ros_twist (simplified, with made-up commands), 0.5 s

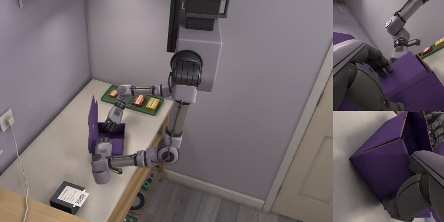R 407 -97 19, 48 16 -86, -11 99 12, 3, tips 11 40 121, 21 58 124, 5 59 124, -12 61 120, -31 63 109. L 372 121 88, 7 -69 -72, -8 72 -69, 56, tips 15 -11 124, 24 -82 125, 5 -83 125, -14 -82 122, -35 -82 110. Base. Camera 112 1337 1380, -1 -77 -64, -100 -5 7

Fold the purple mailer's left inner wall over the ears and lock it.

right_twist: {linear: {x: 0.000, y: 0.000, z: 0.000}, angular: {x: 0.00, y: 0.00, z: 0.00}}
right_gripper: {position: 0.001}
right_thumb: {thumb_x: 0.000, thumb_y: 0.000, thumb_z: 0.000}
right_index: {index_x: 0.000, index_y: 0.000, index_z: 0.000}
right_middle: {middle_x: 0.000, middle_y: 0.000, middle_z: 0.000}
right_ring: {ring_x: 0.000, ring_y: 0.000, ring_z: 0.000}
right_little: {little_x: 0.000, little_y: 0.000, little_z: 0.000}
left_twist: {linear: {x: 0.013, y: -0.019, z: -0.056}, angular: {x: 0.64, y: -0.05, z: 0.03}}
left_gripper: {position: 0.035}
left_thumb: {thumb_x: 0.000, thumb_y: -0.013, thumb_z: 0.000}
left_index: {index_x: 0.000, index_y: 0.010, index_z: 0.000}
left_middle: {middle_x: 0.000, middle_y: 0.002, middle_z: -0.001}
left_ring: {ring_x: 0.000, ring_y: 0.009, ring_z: 0.000}
left_little: {little_x: 0.002, little_y: 0.010, little_z: 0.000}
cmd_vel: {linear: {x: 0.000, y: 0.000}, angular: {z: 0.000}}
